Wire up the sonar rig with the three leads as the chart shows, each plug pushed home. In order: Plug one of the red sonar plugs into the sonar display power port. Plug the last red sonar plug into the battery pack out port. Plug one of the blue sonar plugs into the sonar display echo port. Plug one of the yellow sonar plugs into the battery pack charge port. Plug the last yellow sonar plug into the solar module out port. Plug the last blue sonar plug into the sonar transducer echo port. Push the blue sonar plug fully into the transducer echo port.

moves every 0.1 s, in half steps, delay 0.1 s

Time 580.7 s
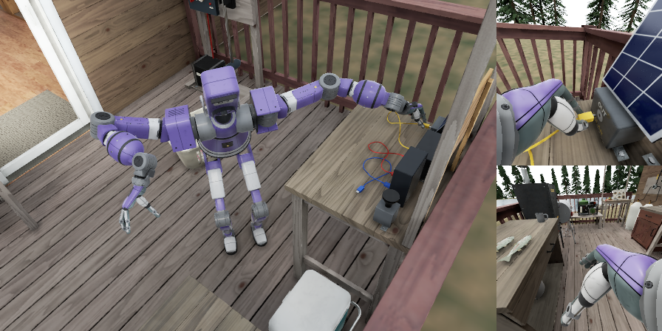C546 R374774453531582451416500446096t515488623i521606624m504606625r487607622e328730544 L673799590547582466440501420005t517467624i516440625m507455563r489456555e564753612

L500498500500504500500
hold
L500500500
hold
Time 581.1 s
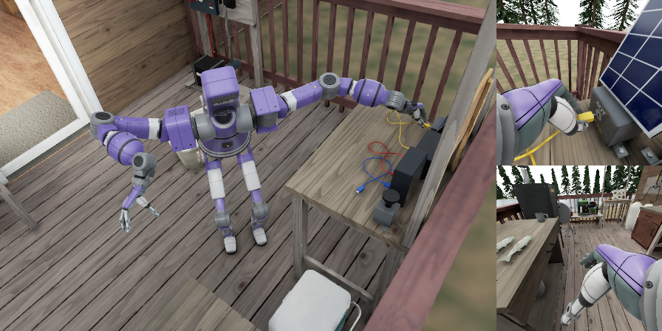C546 R374774453531582451416500446096t515488623i521606624m504606625r487607622e328730544 L673799590545582464437500422005t517467624i516440625m507455563r489456555e564752612

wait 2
L499502502
hold
L500500500
Lt501483494i502515494r501501501
hold
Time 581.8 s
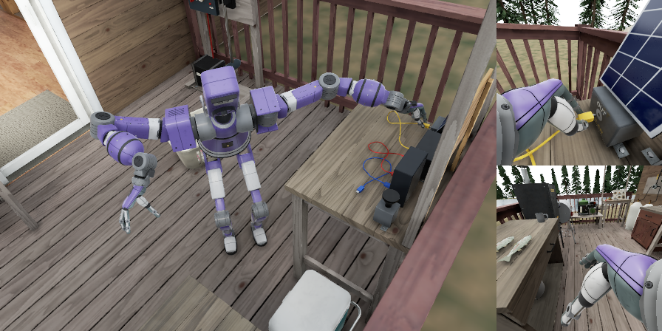C546 R374774453531582451416500446096t515488623i521606624m504606625r487607622e328730544 L673799590545582464437500422005t517467624i516440625m507455563r489456555e564752612

L503500499
L503500497502502501500
L504500495
L504500495
